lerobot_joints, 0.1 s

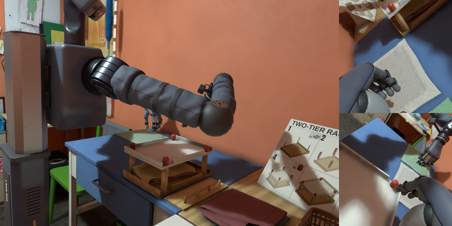R joints 52 66 -42 108 109 -83 -52, 443 -263 201, 0 0 -100, 2 100 0, 96, tips 15 -12 123, 21 104 125, 4 107 125, -12 107 121, -28 104 102. L joints 71 42 -78 82 107 -65 -58, 557 144 96, 0 0 -100, -1 100 0, 36, tips 15 -22 124, 21 -72 125, 4 -72 125, -12 -73 122, -27 -74 109. Torso joints 672. Base. Camera -335 -875 432, 70 69 -18, 71 -70 7
{"right_j1.pos": 52.2, "right_j2.pos": 65.8, "right_j3.pos": -41.9, "right_j4.pos": 108.0, "right_j5.pos": 109.0, "right_j6.pos": -83.3, "right_j7.pos": -51.7, "right_grip.pos": 100, "right_thumb_x.pos": 14.9, "right_thumb_y.pos": -12.3, "right_thumb_z.pos": 123.0, "right_index_x.pos": 21.2, "right_index_y.pos": 104.3, "right_index_z.pos": 124.7, "right_middle_x.pos": 4.4, "right_middle_y.pos": 106.7, "right_middle_z.pos": 125.3, "right_ring_x.pos": -12.5, "right_ring_y.pos": 107.0, "right_ring_z.pos": 121.5, "right_little_x.pos": -27.9, "right_little_y.pos": 104.0, "right_little_z.pos": 102.4, "left_j1.pos": 71.0, "left_j2.pos": 41.7, "left_j3.pos": -77.9, "left_j4.pos": 82.1, "left_j5.pos": 106.9, "left_j6.pos": -64.9, "left_j7.pos": -58.0, "left_grip.pos": 37, "left_thumb_x.pos": 15.0, "left_thumb_y.pos": -21.7, "left_thumb_z.pos": 124.2, "left_index_x.pos": 20.7, "left_index_y.pos": -72.4, "left_index_z.pos": 125.4, "left_middle_x.pos": 4.1, "left_middle_y.pos": -72.1, "left_middle_z.pos": 125.3, "left_ring_x.pos": -12.4, "left_ring_y.pos": -72.6, "left_ring_z.pos": 121.6, "left_little_x.pos": -27.4, "left_little_y.pos": -74.5, "left_little_z.pos": 108.8, "t1.pos": 671.7, "forward.pos": 0.0, "left.pos": 0.0, "turn_left.pos": 0.0}

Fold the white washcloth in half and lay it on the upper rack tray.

{"right_j1.pos": 52.1, "right_j2.pos": 66.3, "right_j3.pos": -41.8, "right_j4.pos": 108.6, "right_j5.pos": 109.2, "right_j6.pos": -83.1, "right_j7.pos": -51.5, "right_grip.pos": 100, "right_thumb_x.pos": 15.5, "right_thumb_y.pos": -12.6, "right_thumb_z.pos": 123.2, "right_index_x.pos": 21.2, "right_index_y.pos": 105.3, "right_index_z.pos": 124.6, "right_middle_x.pos": 4.5, "right_middle_y.pos": 106.9, "right_middle_z.pos": 125.3, "right_ring_x.pos": -12.1, "right_ring_y.pos": 107.3, "right_ring_z.pos": 121.8, "right_little_x.pos": -27.8, "right_little_y.pos": 103.8, "right_little_z.pos": 103.2, "left_j1.pos": 71.0, "left_j2.pos": 42.1, "left_j3.pos": -77.9, "left_j4.pos": 82.9, "left_j5.pos": 106.7, "left_j6.pos": -64.7, "left_j7.pos": -57.5, "left_grip.pos": 37, "left_thumb_x.pos": 15.3, "left_thumb_y.pos": -21.9, "left_thumb_z.pos": 124.2, "left_index_x.pos": 20.7, "left_index_y.pos": -72.0, "left_index_z.pos": 125.4, "left_middle_x.pos": 4.2, "left_middle_y.pos": -71.5, "left_middle_z.pos": 125.2, "left_ring_x.pos": -12.4, "left_ring_y.pos": -72.6, "left_ring_z.pos": 121.6, "left_little_x.pos": -27.3, "left_little_y.pos": -73.8, "left_little_z.pos": 108.8, "t1.pos": 671.7, "forward.pos": 39.0, "left.pos": 0.0, "turn_left.pos": 0.1}
